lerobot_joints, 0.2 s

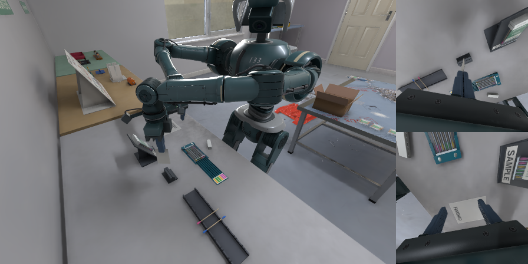R joints 104 25 -108 105 -84 91 -13, 419 -122 115, 0 -27 -96, 100 0 0, 72. L joints 102 14 -104 61 -74 86 7, 574 83 163, 0 -1 -100, -62 -79 0, 0. Torso joints 439. Base. Camera 718 544 558, -44 -68 -58, -83 56 -4
{"right_j1.pos": 103.7, "right_j2.pos": 25.4, "right_j3.pos": -107.9, "right_j4.pos": 104.7, "right_j5.pos": -84.2, "right_j6.pos": 90.8, "right_j7.pos": -13.4, "right_grip.pos": 66, "left_j1.pos": 102.2, "left_j2.pos": 13.9, "left_j3.pos": -103.9, "left_j4.pos": 61.4, "left_j5.pos": -74.1, "left_j6.pos": 85.9, "left_j7.pos": 7.4, "left_grip.pos": 0, "t1.pos": 438.6, "forward.pos": 0.0, "left.pos": 0.0, "turn_left.pos": 0.0}

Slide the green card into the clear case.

{"right_j1.pos": 100.3, "right_j2.pos": 17.2, "right_j3.pos": -107.5, "right_j4.pos": 100.2, "right_j5.pos": -84.9, "right_j6.pos": 89.4, "right_j7.pos": -9.3, "right_grip.pos": 66, "left_j1.pos": 103.6, "left_j2.pos": 13.5, "left_j3.pos": -104.1, "left_j4.pos": 60.2, "left_j5.pos": -73.1, "left_j6.pos": 86.9, "left_j7.pos": 22.0, "left_grip.pos": 1, "t1.pos": 438.5, "forward.pos": -0.1, "left.pos": -0.2, "turn_left.pos": 0.0}
